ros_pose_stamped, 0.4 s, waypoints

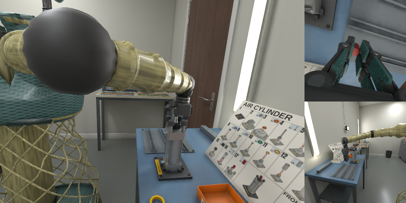R 706 -275 93, 0 0 -100, 1 100 0, 14. Base. Camera 471 -862 376, 16 96 -22, 99 -15 6
pose: {position: {x: 0.7060, y: -0.2752, z: 0.0929}, orientation: {x: -0.005, y: -1.000, z: -0.002, w: 0.001}}
gripper: {position: 0.0141}
base: {forward: 0.0000, left: 0.0000, turn_left: 0.000}

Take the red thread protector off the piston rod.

pose: {position: {x: 0.7057, y: -0.2750, z: 0.0435}, orientation: {x: -0.004, y: -1.000, z: -0.002, w: -0.001}}
gripper: {position: 0.0071}
